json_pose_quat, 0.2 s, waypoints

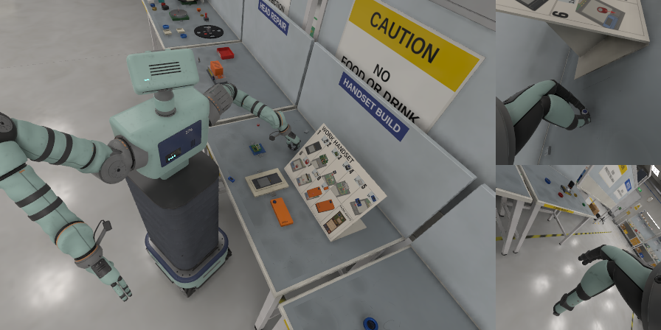R 307 -412 209, 0 0 -100, 100 0 0, 81, tips 13 -10 103, 18 89 104, 3 90 105. L 252 574 23, 1 21 -98, -94 -34 -8, 4, tips 13 -26 105, 13 -49 106, 5 -37 58. Base. Camera 706 -397 1041, -40 52 -75, 74 67 8
{"right": {"position": [0.307, -0.412, 0.209], "rotation": [0.001, -0.707, -0.707, 0.000], "gripper": 0.081, "thumb": [0.013, -0.010, 0.103], "index": [0.018, 0.089, 0.104], "middle": [0.003, 0.090, 0.105]}, "left": {"position": [0.252, 0.574, 0.023], "rotation": [0.090, -0.816, 0.568, 0.059], "gripper": 0.004, "thumb": [0.013, -0.026, 0.105], "index": [0.013, -0.049, 0.106], "middle": [0.005, -0.037, 0.058]}, "base": [0.000, 0.000, 0.000]}

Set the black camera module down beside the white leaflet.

{"left": {"position": [0.252, 0.575, 0.024], "rotation": [0.031, -0.835, 0.549, -0.027], "gripper": 0.000, "thumb": [0.015, -0.031, 0.104], "index": [0.014, -0.044, 0.104]}}
